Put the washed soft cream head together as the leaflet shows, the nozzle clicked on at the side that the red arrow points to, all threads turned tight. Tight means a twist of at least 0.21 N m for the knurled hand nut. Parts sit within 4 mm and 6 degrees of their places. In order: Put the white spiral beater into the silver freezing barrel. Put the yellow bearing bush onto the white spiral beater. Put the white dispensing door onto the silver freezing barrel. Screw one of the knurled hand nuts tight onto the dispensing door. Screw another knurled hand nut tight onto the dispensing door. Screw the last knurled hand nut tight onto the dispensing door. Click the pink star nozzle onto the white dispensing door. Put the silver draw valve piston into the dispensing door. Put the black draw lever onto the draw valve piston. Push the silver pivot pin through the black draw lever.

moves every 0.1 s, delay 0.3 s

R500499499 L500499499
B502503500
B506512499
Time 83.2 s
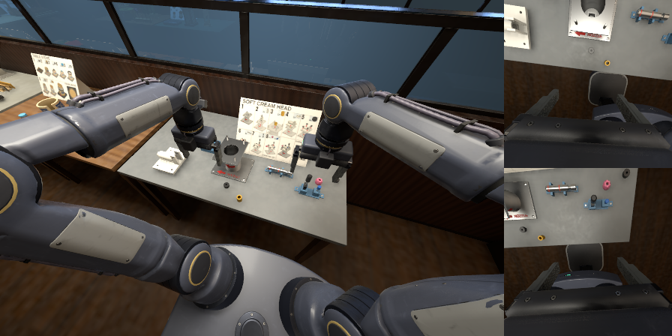C552 R545603321500600500596500473110e575533249 L459608339500600500596500473110e429535268

B511524497
B517536496
R497500501 L497501501 B522546496
B526553495
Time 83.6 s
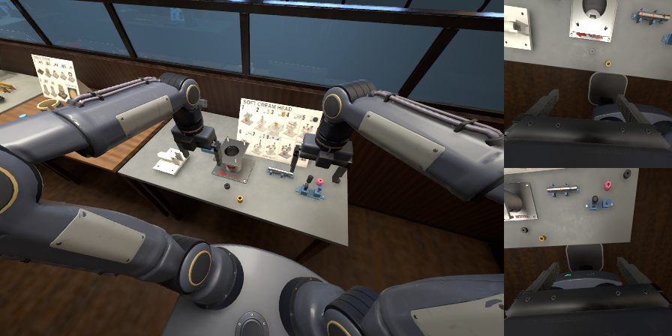C552 R544603321500600500596500473110e575533250 L459608339500600500596500473110e429535268

B528557494
B528558494
B528557495
B526554495
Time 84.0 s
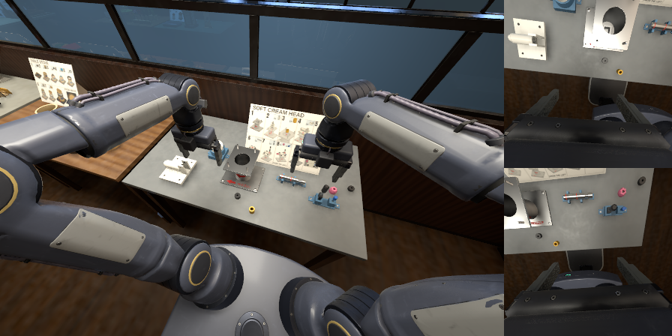C552 R545603321500600500596500473110e577533248 L459608339500600500596500473110e432535266

B522546495
B518538496
B512525498
B507514499
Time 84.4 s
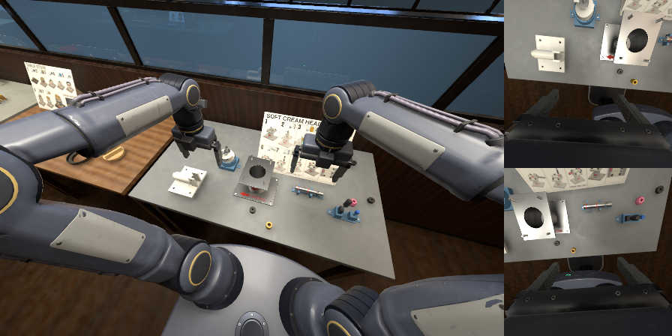C552 R545603321500600500596500473110e578533247 L459608339500600500596500473110e432535265

hold
hold
hold
hold
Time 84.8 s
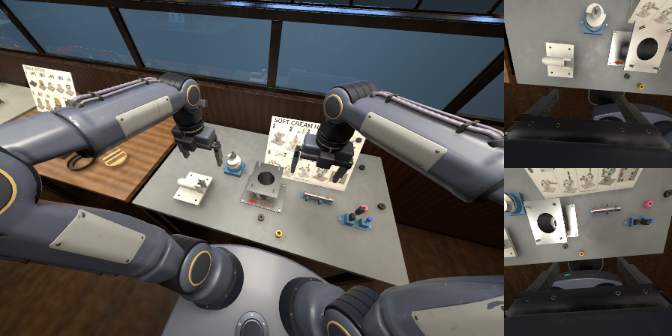C552 R545603320500600500596500473110e576533248 L459608338500600500596500473110e430535267

hold
hold
hold
R496515494500500500460 L505509514500500500460
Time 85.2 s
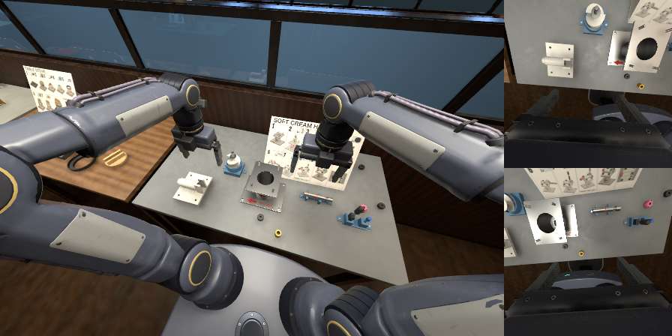C552 R545603321500600500596500473110e575533249 L459608339500600500596500473110e430535268

R492531490500500500460 L511519530500500500460
R489544487500500500460 L515527541500500500460
R487549485 L516529545500500500460
R485551483500500500460 L516530546501500500460
R486550483500500500464 L516529545501500500466
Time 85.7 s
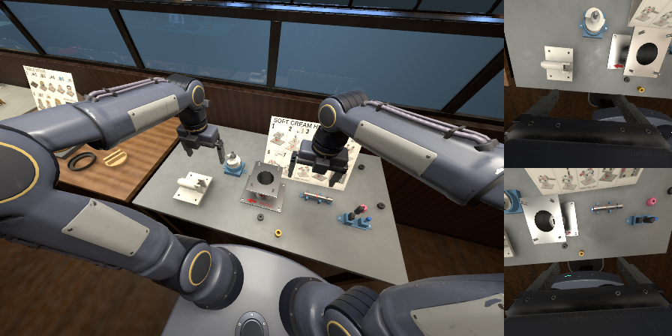C552 R543609319500600500596500473110e575533250 L461612345500600500596500473108e432535275

R486551482 L517530545
R486550483 L516531545
R485550483 L516532544
R486551483 L515532541
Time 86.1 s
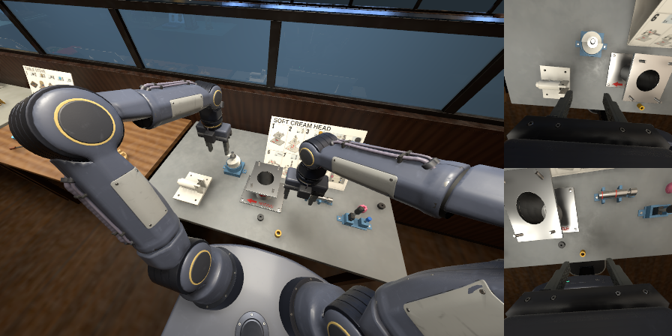C552 R537631313501600499596499473062e572533255 L468624365500600499596500473050e438539297

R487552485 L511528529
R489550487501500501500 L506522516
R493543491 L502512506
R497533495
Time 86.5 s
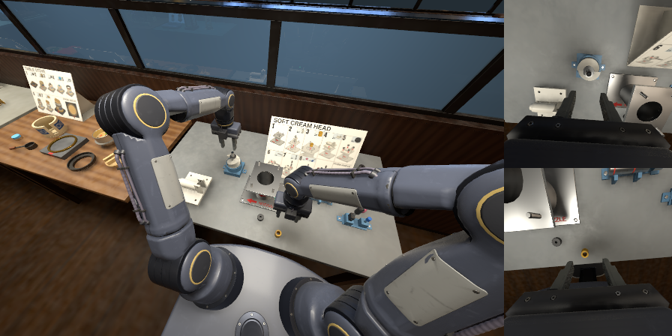C552 R531656305501600499596499473055e561537270 L475640385500600499596500473045e447551319

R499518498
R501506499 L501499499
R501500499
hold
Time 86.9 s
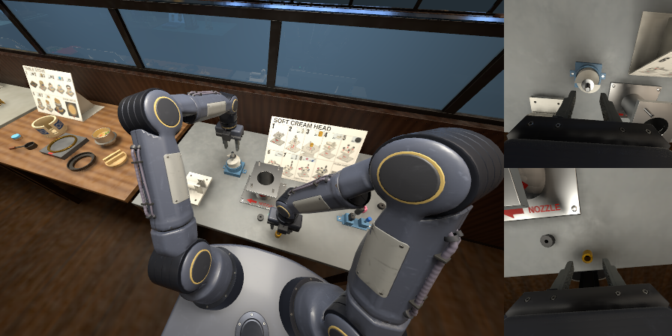C552 R528672302500600500596500473055e552542280 L475645388500600500596500473045e448553322

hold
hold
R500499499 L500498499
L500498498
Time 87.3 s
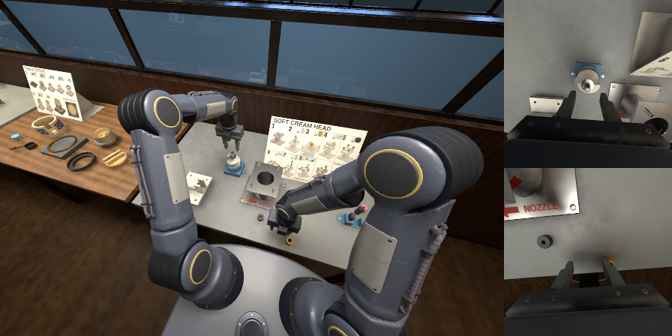C552 R528673302500600500596500473055e551543281 L475645388500600500596500473045e448553322

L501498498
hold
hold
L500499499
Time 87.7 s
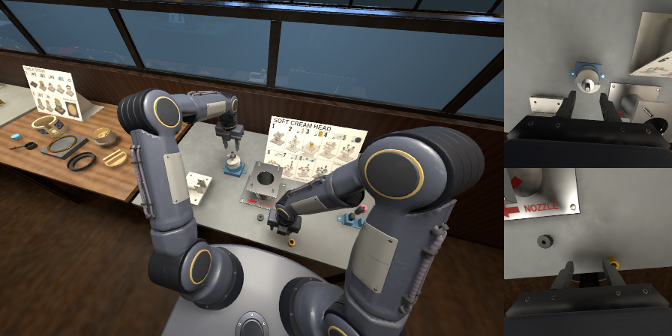C552 R528673302500600500596500473055e551542281 L475644388500600500596500473045e448553321

R505498495 L500507500
R513496488 L499520500500499500500
R521494481 L499528500500498500500
R526495478 L500527499
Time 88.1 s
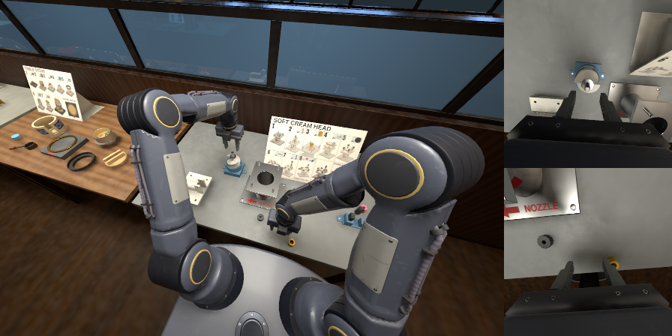C552 R528673302500600500596500473055e551542281 L476644388500600500596500473045e448553321

R523498480 L501519499500499500461
R515503486 L500509499
R507505493 L500501499501500500500
hold
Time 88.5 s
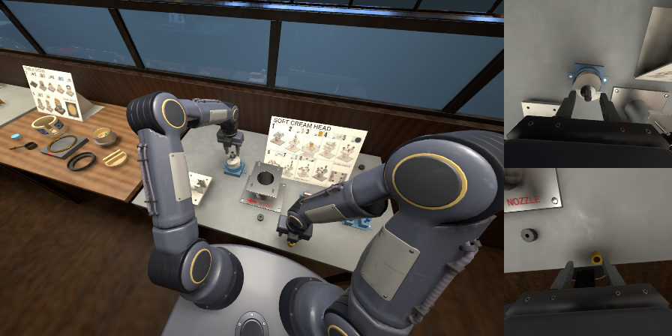C552 R537671295500600500596500473055e556539276 L475655388500600500597500474045e449556325

hold
hold
hold
hold
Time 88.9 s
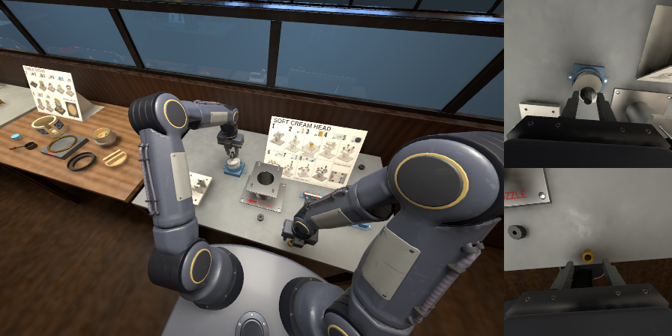C552 R540673292500600500596500473055e557539275 L475657388500600500597500475026e449557326

hold
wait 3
L500490499
L500475499
L501460499
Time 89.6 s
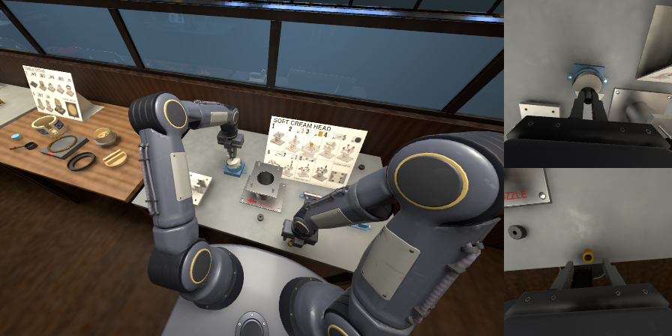C552 R540673292500600500596500473055e557539275 L475657388500600500597500475013e449557326

L501453499
L501450498
L502448497
L510448491
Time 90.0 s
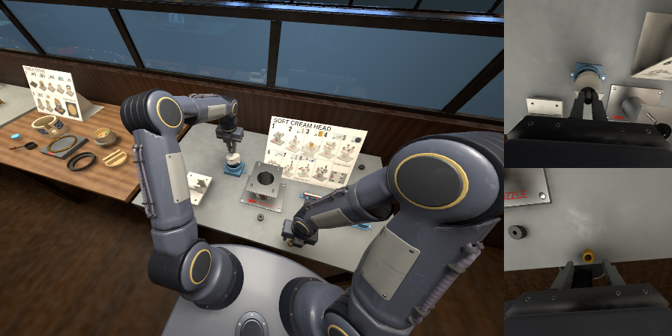C552 R540673292500600500596500473055e557539275 L475645388500600500597500475013e449554323

L519451481
L529459471500501500500
L536468464
L540477460
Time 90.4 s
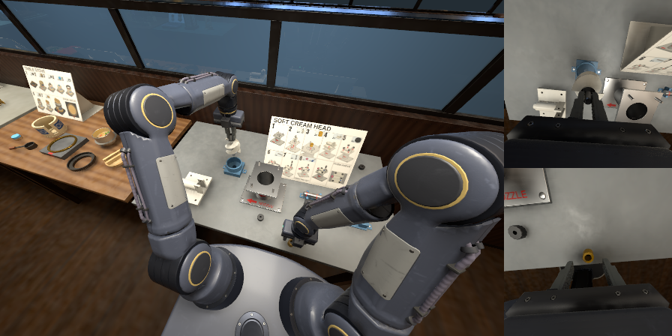C552 R540673292500600500596500473055e557539275 L478624386500600500597500475013e448548316

L542485458
L543492457499501500500
L543498457
L538503461
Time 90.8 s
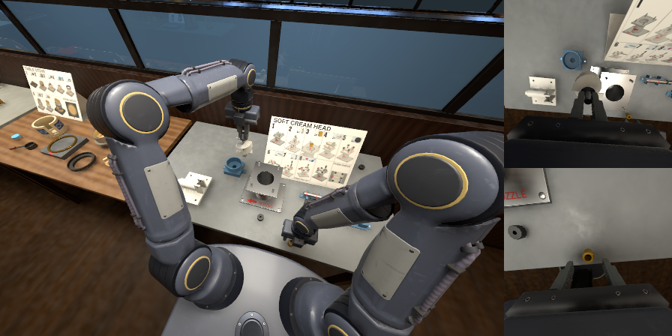C552 R540673292500600500596500473055e557539275 L493612371500600501597500474013e450542307

L531508468
L519514480
L508522490
L501520497
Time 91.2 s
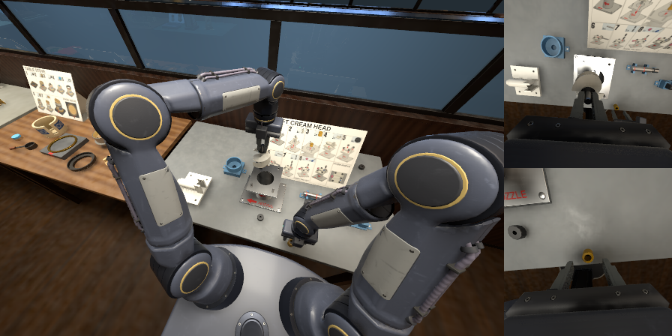C552 R540673292500600500596500473055e557539276 L510612354500600500596500473013e454539302

L499509500
hold
L500499499
hold
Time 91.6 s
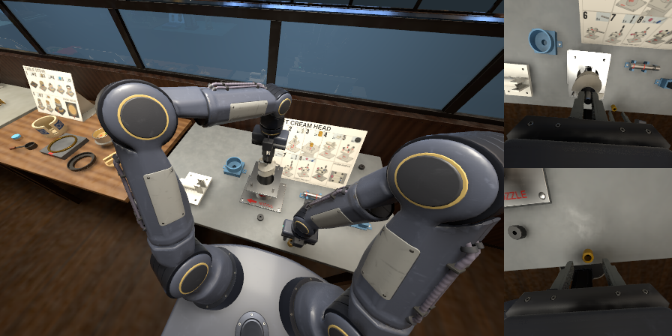C552 R540673292500600500596500473055e557539275 L514620351500600500596500473013e456539302

R500506499 L500503499
R501517499 L500509499500499500500
R500523500 L499515500
R500523500 L499518499500499500500e500504507
R500515499500500500460 L500519499
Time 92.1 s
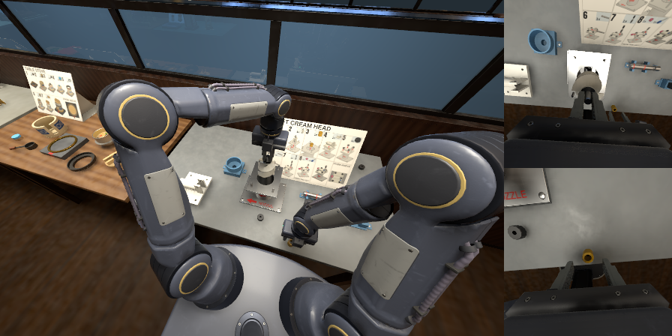C552 R540674292500600500596500473055e556540277 L514621351500600500596500473013e457539303

R500507499 L500522498
L501527498
L500533498
L500535499
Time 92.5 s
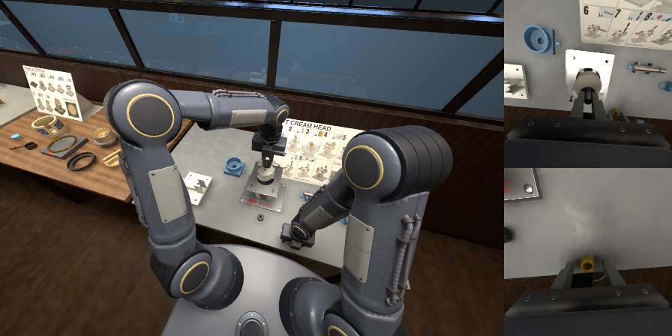C552 R540682292500600500596500473055e547546286 L514629351500600500597500475013e457541305

L499534499
L500528499
L500520499
L500515499
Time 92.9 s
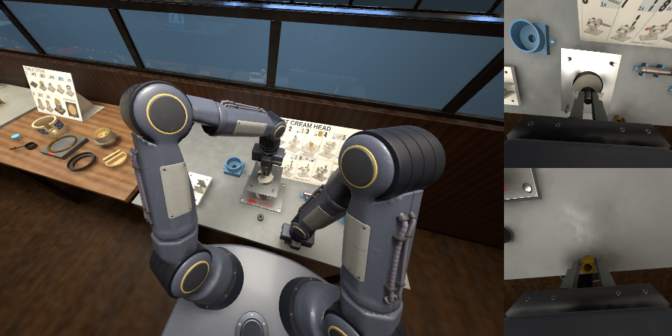C552 R540683293500600500596500473024e547546286 L514644351500600500597500474013e462544311

L500514499
L500510499
hold
R500490499
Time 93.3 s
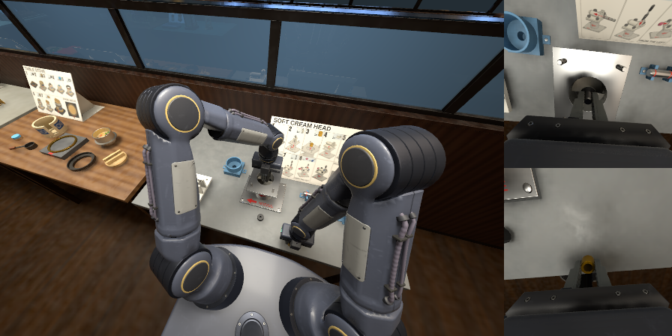C552 R540683293500600500596500473024e547546286 L514652351500600500597500474013e464546314

R501473500
R503458503
R507448508
R510444514
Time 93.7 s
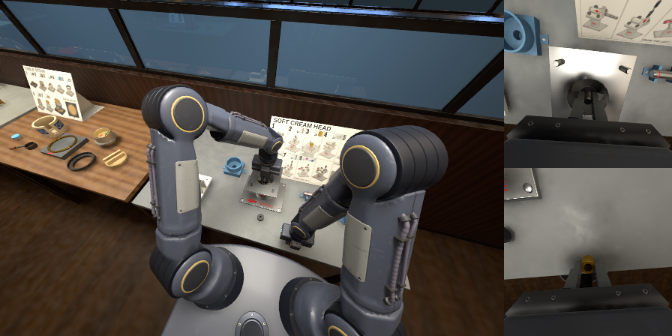C552 R540681292500600500596500473024e548545285 L514655351500600500597500474013e465547315

R512443519 L500500499
R513444522
R513446524
R510455524
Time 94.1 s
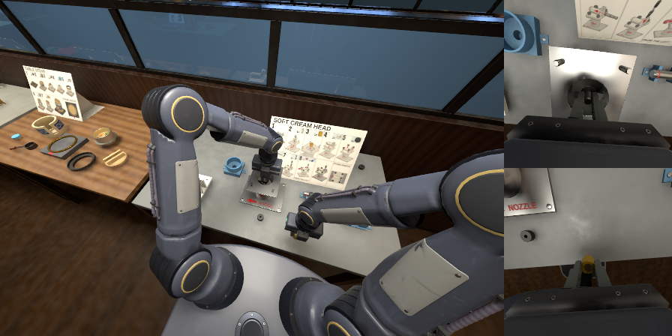C552 R542661296500600500596500473024e567535264 L514655351500600500597500474013e465547315

R504468522
R500481517
R498492508
hold
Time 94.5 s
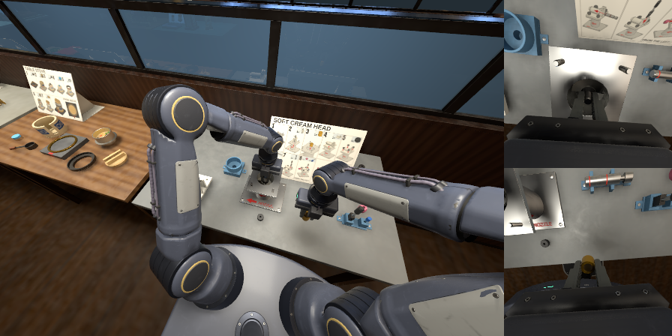C552 R547640306499600500596500473024e576534250 L514655351500600500597500474013e465547315

hold
hold
L500501499500500500519
hold
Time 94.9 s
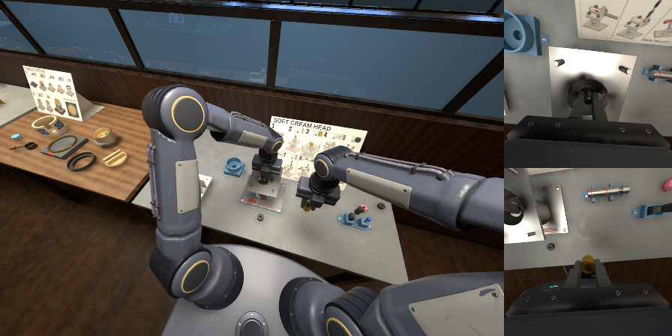C552 R547635310500600500596500473024e576534251 L514655351500600500597500474013e465547315

hold
hold
hold
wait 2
R500499499
